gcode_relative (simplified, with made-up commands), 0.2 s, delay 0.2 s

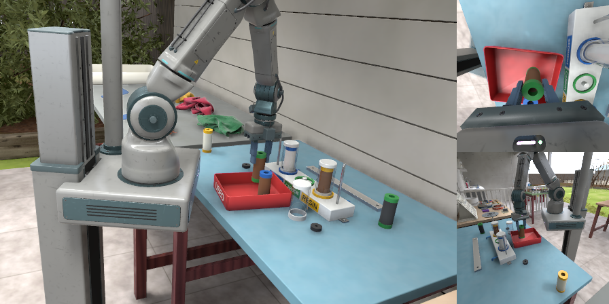R 359 257 120, -1 0 -100, 89 46 -1, 39. Base. Camera 240 -913 557, 1 94 -34, 100 1 7

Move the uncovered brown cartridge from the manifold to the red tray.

G91 G1 X0.0 Y-0.2 Z-10.4 A0.0 B0.0 C0.0 S28.7
